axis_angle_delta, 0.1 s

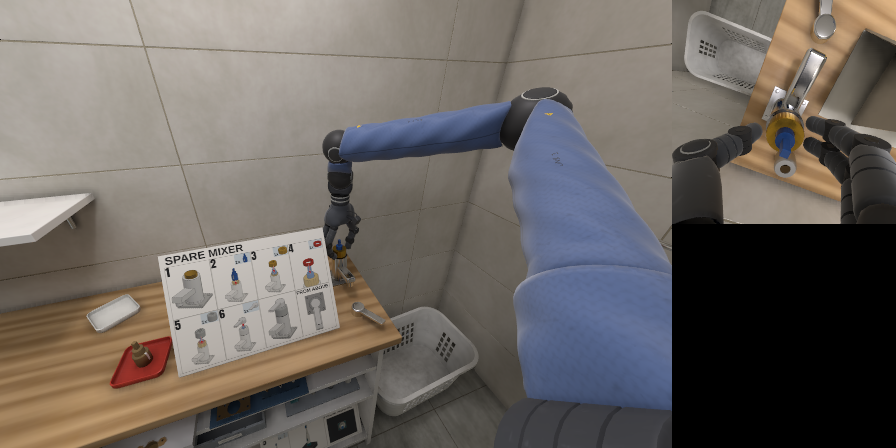R 751 -406 132, 1 0 -100, -19 98 0, 55, tips 0 -40 176, 15 38 177, -15 38 178. Base. Camera 136 -51 616, 77 -43 -48, -49 -87 0

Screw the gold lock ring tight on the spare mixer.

position: 0.1 0.1 0.0; rotation: -0.01 -0.02 1.00 23.5; thumb: 0.0 -0.1 0.0; index: 0.0 0.0 0.0; middle: 0.0 0.0 0.0
base: 0.0 0.0 0.0
